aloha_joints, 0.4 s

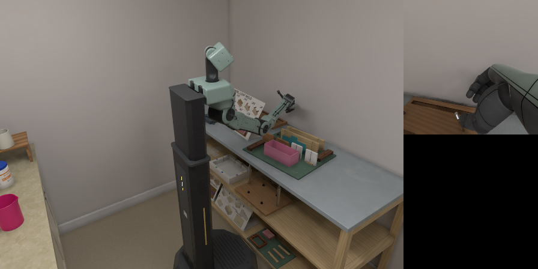R joints -17 52 58 26 -61 27, 842 377 158, -3 68 -73, 100 5 0, 37, tips 19 28 148, 27 84 150, 5 84 149, -16 84 145. Torso joints 589. Base. Camera -642 -1238 1080, 38 80 -47, 89 -46 -5
[-0.301, 0.907, 1.007, 0.446, -1.071, 0.472, 0.32, 0.019, 0.028, 0.148, 0.027, 0.084, 0.150, 0.005, 0.084, 0.149, -0.016, 0.084, 0.145, 0.589, 0.000, 0.000, 0.000]

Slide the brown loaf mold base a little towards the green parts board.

[-0.301, 0.912, 1.019, 0.442, -1.085, 0.480, 0.32, 0.020, 0.028, 0.149, 0.027, 0.084, 0.150, 0.005, 0.084, 0.150, -0.016, 0.085, 0.145, 0.566, 0.000, 0.000, 0.000]
